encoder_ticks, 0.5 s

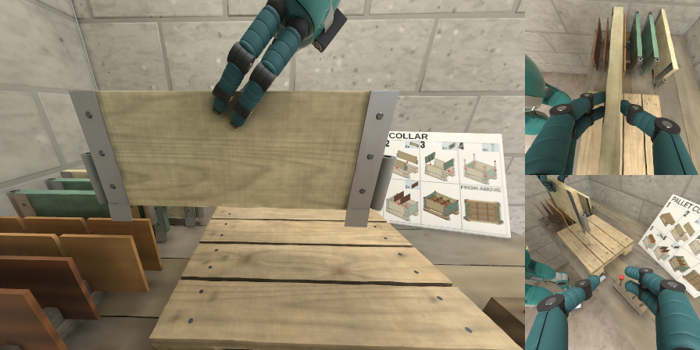R joints 50 67 -12 85 -64 89 -144, 500 -283 1091, 14 76 -64, 98 -18 0, 34, tips 0 -26 146, 12 25 147, -12 25 147. L joints 127 47 -110 101 -54 103 96, 358 190 1077, -32 52 -79, 86 51 -1, 13, tips 0 16 144, 12 -14 146, -12 -14 146. Torso joints 481. Base. Head 31 21. Camera 188 49 1076, 80 49 -35, 52 -85 0
2622,2813,1906,3011,1317,3057,412,34,0,-26,146,12,25,147,-12,25,147,3497,2579,800,3197,1429,3222,3136,13,0,16,144,12,-14,146,-12,-14,146,481,0,0,2048,2406,2282

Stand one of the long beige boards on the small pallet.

2622,2813,1907,3012,1317,3057,412,34,0,-26,146,12,25,147,-12,25,147,3496,2386,850,3093,1511,3202,3227,0,0,-14,127,12,12,133,-12,11,134,481,0,0,2048,2406,2282
